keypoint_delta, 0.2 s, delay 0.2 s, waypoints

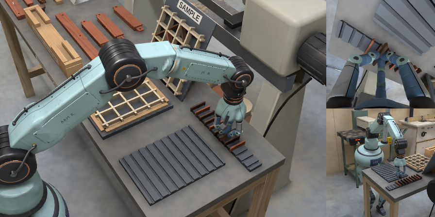R 203 1015 899, 0 100 0, -60 0 80, 1, tips 0 -11 146, 4 5 145, -6 5 144. Base. Camera 1092, 0 71 70, 100 1 0

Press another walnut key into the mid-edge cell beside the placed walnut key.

R411500560520500482476500518t500527482i472482473m527483475 B500500500
